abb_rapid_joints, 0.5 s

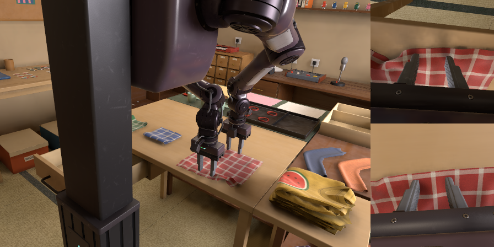R joints 73 -1 -126 51 -48 1 -30, 539 -29 803, 12 0 -99, 1 -100 0, 41. L joints 53 8 -103 85 -65 -41 -17, 322 -30 803, 12 0 -99, -1 100 0, 41. Torso joints 858. Base. Camera -403 -441 1332, 75 54 -39, 60 -80 6
T_ROB_R: MoveAbsJ [73.3,-1.2,-126.3,51.5,-47.9,0.9,-29.7], vmax, fine, tool0;
T_ROB_R: g_MoveTo 41.0;
T_ROB_L: MoveAbsJ [53.2,8.4,-103.4,85.3,-64.9,-41.4,-16.5], vmax, fine, tool0;
T_ROB_L: g_MoveTo 41.4;
Set_torso [857.9];
Set_base [0.0,0.0,0.0];

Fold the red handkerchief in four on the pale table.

T_ROB_R: MoveAbsJ [72.6,-1.7,-126.7,50.1,-47.4,1.3,-30.5], vmax, fine, tool0;
T_ROB_L: MoveAbsJ [52.9,8.1,-103.8,84.3,-63.8,-41.2,-17.5], vmax, fine, tool0;
